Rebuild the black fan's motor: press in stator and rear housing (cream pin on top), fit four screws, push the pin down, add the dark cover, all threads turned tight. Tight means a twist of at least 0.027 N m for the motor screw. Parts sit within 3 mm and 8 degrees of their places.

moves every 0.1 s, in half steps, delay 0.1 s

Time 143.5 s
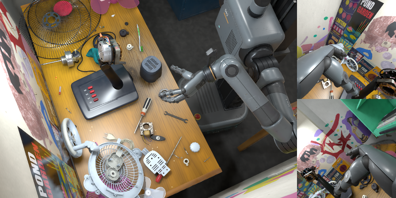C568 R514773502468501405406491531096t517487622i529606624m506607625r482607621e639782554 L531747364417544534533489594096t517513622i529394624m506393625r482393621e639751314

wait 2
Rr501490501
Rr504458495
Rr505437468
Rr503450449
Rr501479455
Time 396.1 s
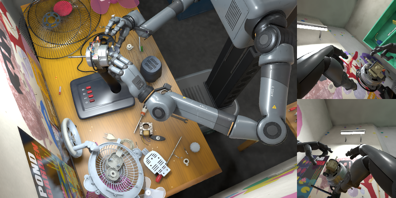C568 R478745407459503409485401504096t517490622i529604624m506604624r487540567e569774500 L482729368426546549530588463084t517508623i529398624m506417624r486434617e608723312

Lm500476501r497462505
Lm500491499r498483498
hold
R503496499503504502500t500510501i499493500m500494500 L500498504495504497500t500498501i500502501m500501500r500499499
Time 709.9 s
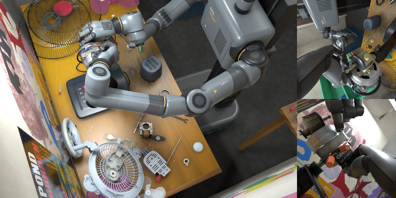C568 R447748406418554480454418465000t515544622i524549625m506548621r486543556e532802479 L466738390445546569417480447000t518465607i525446609m506456575r487460566e551737341

L502500501497500510500t500496499i500503498m500500499r500500499
L503500502486500527500m500500498r500500498
Rt506528486 L505502503481500540500t500496499i500504498m500500497r500500497
L505502503478502543500t500495498i500505497m500500497
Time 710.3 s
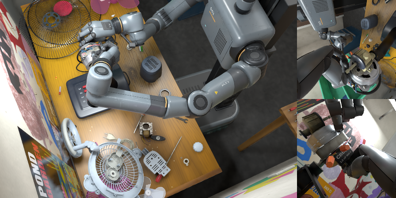C568 R447748406418554480454418465000t515544622i524549625m506548621r486543556e532802479 L466738390439542567421466449000t518464607i525447609m506456573r487460565e555737336

L505502503477502542500t500494498m500500497r500499498
L505504503478500543500i500506497m500500497r500499498
L503504502484500535500t501493497m500500497r500500497
Lt501492496i499507496m500500497r500500497
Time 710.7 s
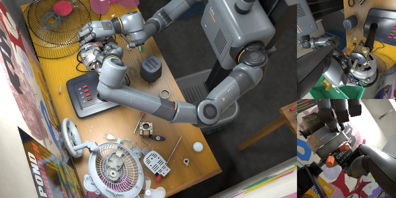C568 R447748406418554480454418465000t515544622i524549625m506548621r486543556e532802479 L467738390427531562437435457000t517464608i524447609m506456569r487459562e562738329

Lt501491496m500500497
Ri498477488 L500500500t501490495i499508495m500500497r500499498
Lm500499498r500499498
Lt501495498i500504498m500499500r500500499
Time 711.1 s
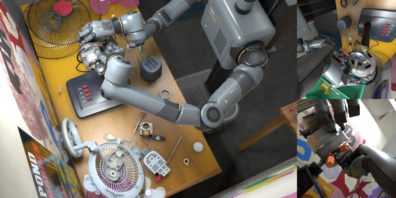C568 R447748406418554480454418465000t515544622i524549625m506548621r486543556e532802479 L467738390427529561439433459000t518464608i524447608m506456565r487458559e562738328

L500502500499500502500t500501500i500501500m500500502r500501501
L500500500505498489500i500499500
L499496497513494463500t500502500i500498500
L498494496522492445500t500503500i500496500
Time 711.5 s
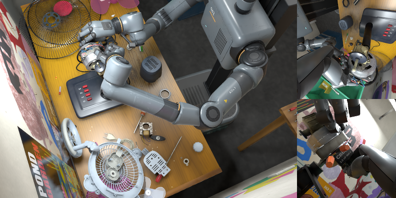C568 R447748406418554480454418465000t515544622i524549625m506548621r486543556e532802479 L467738390429535561432442455000t518465608i525447608m506456567r487459559e560737331

L499492497522490441500t500504500i500495500r500500501
L501492498516492454500i501494500m500501504r500500504
L502494501508496479500t500501500m500500505r500500505
Lm500500505r500500505
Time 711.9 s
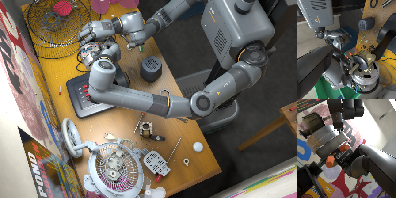C568 R447748406418554480454418465000t515544622i524549625m506548621r486543556e533802479 L467738390440550562421472446004t517469608i525440608m506456571r487459563e554735338

L503498499500500500500m500500504
hold
Lr500500501
L501500498505502499500t500494500i500504501m500500501
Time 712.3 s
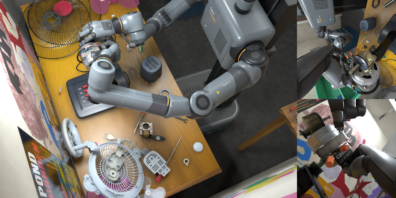C568 R447748406418554480454418465000t515544622i524549625m506548621r486543556e532802479 L467737390440550562421472446004t518469608i525440608m506456574r487459566e554735338

L498500499513506494500
L498502499516508493500i500505500
L499500502511506497500t500497500i500506500
L501500503504504500500t500502500i500505500
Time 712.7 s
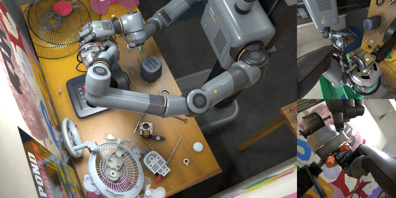C568 R447748406418554480454418465000t515544622i524549625m506548621r486543556e532802479 L466738389444546569418480447000t517463608i525445609m506456575r487459566e551737341

Lt500501499i500501499
L502500504495500511500t501494496i500506495m500500498r500500499
L503500502485500528500t501487494i499511492m500500497r500500497
Rt505528486 L506502501479500539500t502484492i499514490m500500497
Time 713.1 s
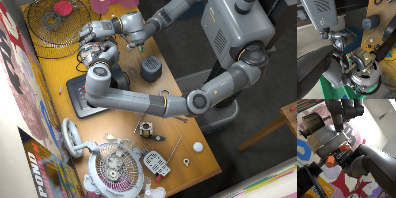C568 R447748406418554480454418465000t515544622i524549625m506548621r486543556e532802479 L466738390441543568420470449000t517464607i525446609m506456573r487459565e553737338

L506502501478500543500m500500497r500500497
L505502503478502543500t503488494i499512492m500500497r500500497
Ri498476487 L505504503478502543500t502489495i499510494m500500497r500500497
L503504502482500534500t501492497i499507496m500500497r500500497
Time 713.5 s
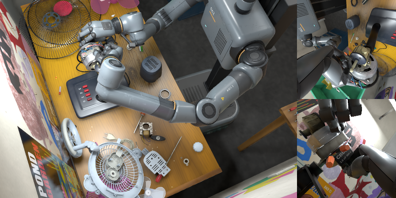C568 R447748406418554480454418465000t515544622i524549625m506548621r486543556e532802479 L467738390429532562434438457000t518464607i524447609m506456569r487459561e560738330

Lm500500497r500500497
Lt501491496m500500497
L500500500500502500500t501489495i499508495m500500497r500499498
Lt501488494i499510494
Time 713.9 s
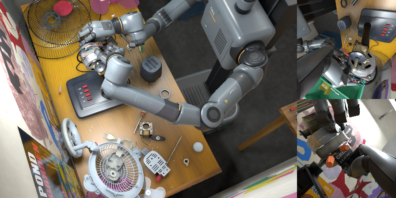C568 R447748406418554480454418465000t515543622i524549624m506548621r486543556e532802479 L467738390427529561439432459000t518464608i524447609m506456566r487459558e562738328

Lt502486492i499511492m500499498r500499499
Lt501493496i500506496m500499500
L500502500499500502500t500501500i500501500m500500501r500501501
L500500500505498489500i500499500
L499496497516492463500t500502500i500498500
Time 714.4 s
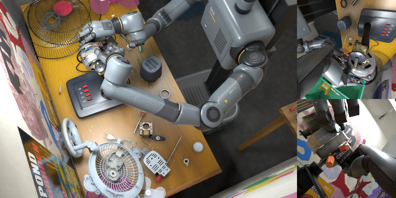C568 R447748406418554480454418465000t515543622i524549624m506548621r486543556e532802479 L467738390427530561438433459000t518465608i524448608m506456565r487459558e561737329

L498494496522490445500t500502500i500496500
L499492497522490441500t500504500i501494500m500500502r500500501
L500492500516492454500t500503500i501494501m500501505r500500504
Lm500500506r500501506
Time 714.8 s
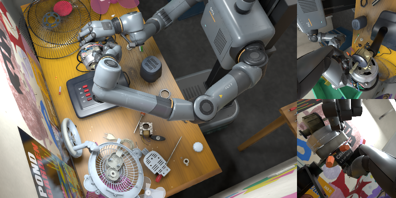C568 R447748406418554480454418465000t515543622i524549624m506548621r486543556e533802479 L467738389438548562422467447002t518468608i525442608m506456566r487459559e554735337

L503498499502500497500i500498500m500500506r500500506
Lm500500504r500500504
Rt506527486 L503498499500500500500t500499500m500500503
L500498500504502498500t500494500i500505500r500500501
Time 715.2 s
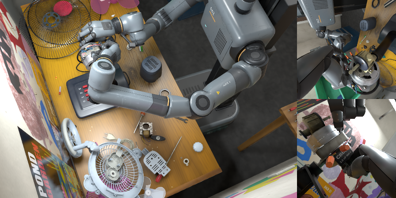C568 R447748406418554480454418465000t515543622i524549624m506548621r486543556e532802479 L467738389440550562421472446005t517469608i525439609m506457573r487460566e554735338

L498500499513506494500r500500501
L498502499516508493500i500505500
L500502500511506497500t500497500i500505500
L501500503504504500500t500502499i500505500
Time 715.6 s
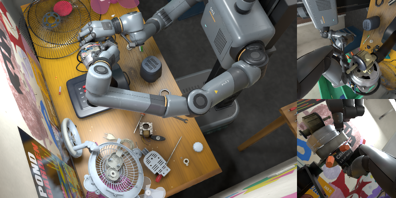C568 R447748406418554480454418465000t515543622i524549624m506548621r486543556e532802479 L466738389444547569418480447000t517464608i525445609m506456575r487460567e551737341

Rt505527487 Lt500500499i500501499
L502500504495500511500t501493496i500505495m500500498r500500498
L503500502486500527500t502487493i499510492m500500497r500500497
L506500501481500540500t502484492i499513491m500500497r500500497
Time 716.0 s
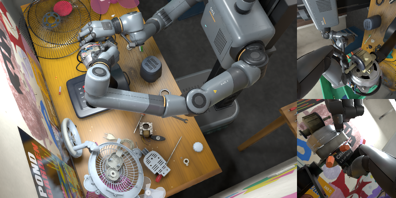C568 R447748406418554480454418465000t515543622i524549624m506548621r486543556e532802479 L466738390442544569418474448000t518464607i525446608m506456573r487460566e553737338

L508502502478500543500m500500497r500500497
L508502502478500543500t503484492i499515490m500500497r500500497
L506504501477502542500t503486493i499513491m500500497r500500497
L503504502482502534500t503484491i499514490m500500497r500500497
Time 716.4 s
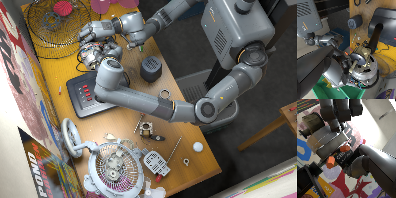C568 R447748406418554480454418465000t515543622i524549624m506548621r486543556e532802479 L467738390430534563432442455000t517464607i524447608m506456569r487460562e560738330

Lt502485492i499512491m500500497
L502500501498500503500t502483491i499513491m500500497r500499497
Lm500500497
Lm500499498
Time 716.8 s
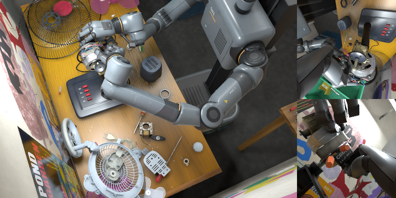C568 R447748406418554480454418465000t515543622i524549624m506548621r486543556e532802479 L467738390426529561439432459000t518464608i524447608m506456566r487459558e562738328

Lt501491496i499507496m500499500
Ri498476487 Lt500501500i500501500m500500502r500501501
L500500500505498489500i500499500
L501496498515494464500t500502500i500498500
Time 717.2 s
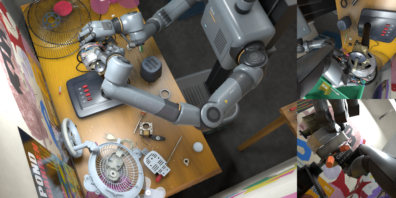C568 R447748406418554480454418465000t515543622i524549624m506548621r486543556e532802479 L467738390427531561437435458000t517465608i524448608m506456566r487459558e561738329

L499494497522490445500t500503500i500496500
L498492499522490441500t500505500i501494500m500501502r500500502
L498492499516492454500t500502500i501494501m500501505r500500505
L501496498509496477500m500500506r500501506
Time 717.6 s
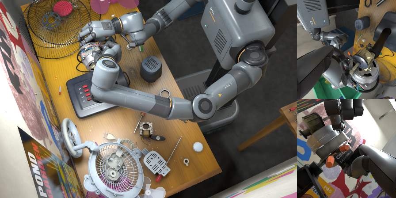C568 R447748406418554480454418465000t515543622i524549624m506548621r486543556e532802479 L467738390439549562421470446003t517469608i525441609m506457569r487460561e554735337

Lm500499505r500500505
L503498499i500499500m500499503r500500503
Lm500500502r500500502
hold
L503498499500502500500t500497500i500503500m500500501r500500501
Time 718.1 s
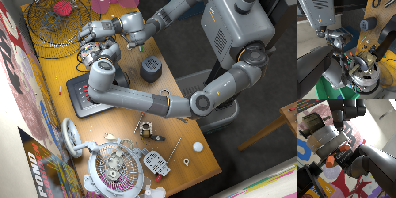C568 R447748406418554480454418465000t515543622i524549624m506548621r486543556e532802479 L467738389440550562421472445004t518468608i525439609m506456574r487460566e554735338

L500500500509506496500t500495500i500505500
L497500501516508493500i500505500
L496502500512506496500t500496500i500505500
L500500500505504503500t500502500i500505500
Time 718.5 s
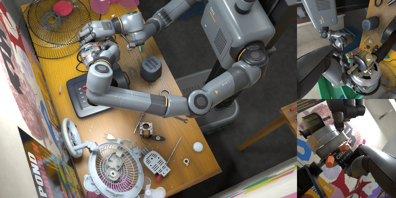C568 R447748406418554480454418465000t515543622i524549624m506548621r486543556e532802479 L466737390444547568418479447000t517464608i525444609m506456575r487460567e551737341

L503502502493502519500t500502500i500501500
L505502503484502535500t501497498i500503497m500500499r500500499
L505502503480500541500t501490495i499509493m500500497r500500497
L505502503478500543500t501488495i499510494
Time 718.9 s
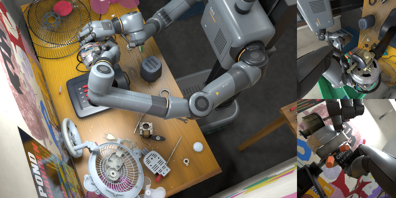C568 R447748406418554480454418465000t515543622i524549624m506548621r486543556e532802479 L466738390437541566422462450000t518464607i525447608m506456574r487460566e556737335

L506504501478502543500m500500497r500500497
L503504502479502539500t502488494i499511493m500500497r500500497
L503502502487500525500t502487493m500500497r500500497
Lt502486493i499512492m500500497r500500497
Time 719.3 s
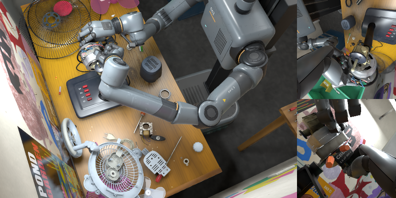C568 R447748406418554480454418465000t515543622i524549624m506548621r486543556e532802479 L467738390427530561438434459000t517464608i524447609m506456570r487460562e562738329

Lm500500497
Lt503484492i499513492m500500497r500499498
Lt502488494i499510494
Lt501496498i500504498m500500501r500500501
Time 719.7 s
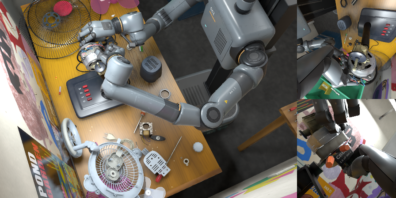C568 R447748406418554480454418465000t515543622i524549624m506548621r486543556e532802479 L467738390427529561439432459000t517464608i524447609m506456566r487459559e562738328

L500500500499500497500t500501500i500499500m500500502
L498498499507496476500t500502500i500498500
L499494497519492453500t500503500i500497500
L499492497524490442500t500503500i500497500
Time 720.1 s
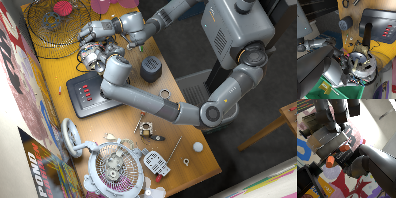C568 R447748406418554480454418465000t515543622i524549624m506548621r486543556e532802479 L467738390429536561432442455000t517465608i525446609m506456568r487460560e559737332

L499492497520490444500t501504500i501494500m500500503r500500502
L500494500512494465500t501502500m500500505r500500504
Lm500500505r500500505
Ri498475486 Lm500500504r500500504
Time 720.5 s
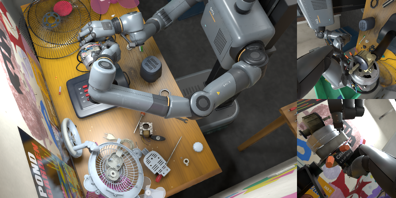C568 R447748406418554480454418465000t515543622i524549624m506548621r486543556e532802479 L467737390440550562421472446004t517468608i525440609m506456572r487460563e553735338

hold
L501500498502500501500t500496500i500503500
L500500500509504496500t500494500i500505500r500500501
L500500500516508493500i500505500
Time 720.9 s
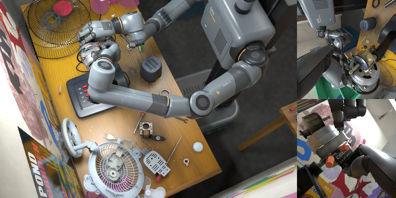C568 R447748406418554480454418465000t515543622i524549624m506548621r486543556e532802479 L467737389440549563421473445001t517466608i525441609m506456574r487460566e553736339

L499500502512508496500t500496500i500505500
L499502502507506500500t500502500i500505500
Lt500500499i500501499
L502500501498500503500t501495497i500505496m500500499r500500498
